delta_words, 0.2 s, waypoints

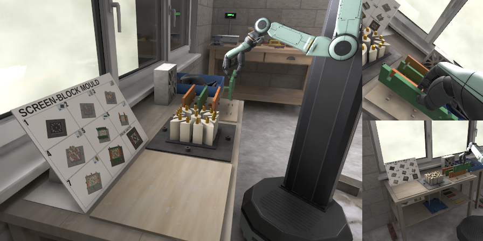R 270 269 1221, 4 100 -1, -97 4 24, 6, tips 20 43 148, 30 69 150, 8 69 150, -14 51 67. Base. Camera 466, 1 40 92, 100 -2 0

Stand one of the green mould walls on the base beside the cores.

R left 9 up 2 near 5 ccw 1 close 6t502521491i498490496m499488494r500500500 B500500500
